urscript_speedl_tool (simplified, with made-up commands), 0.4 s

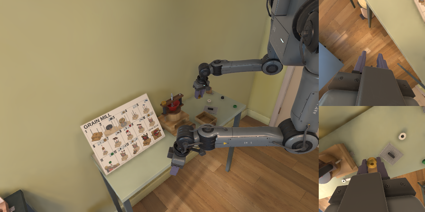R 202 768 1128, -11 99 13, 90 4 43, 29. L -1 741 538, -25 97 5, 19 0 98, 34. Base. Camera 908, -5 59 80, 100 9 0

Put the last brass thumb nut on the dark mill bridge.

right: speedl(in_tool([-0.014, -0.157, -0.177, 0.00, 0.00, 0.00]), a=5)
right: rq_move(205)
left: speedl(in_tool([0.000, 0.000, 0.000, 0.00, 0.00, 0.00]), a=5)
left: rq_move(162)
set_base([0.000, 0.000, 0.000])
